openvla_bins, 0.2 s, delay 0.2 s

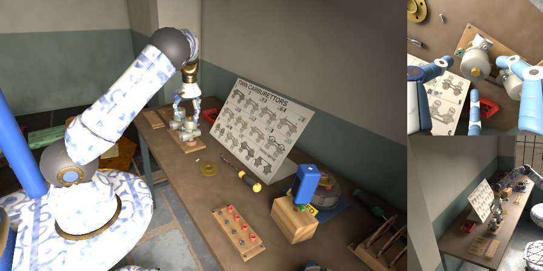R -57 -86 941, -1 86 51, -48 -45 75, 76, tips 0 -46 146, 40 23 146, -39 22 147. Base. Camera 1410, 2 -85 -52

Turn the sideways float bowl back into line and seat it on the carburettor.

128 135 133 128 128 128 136 128 128 128 128 128 128 128 128 128 128 128 128
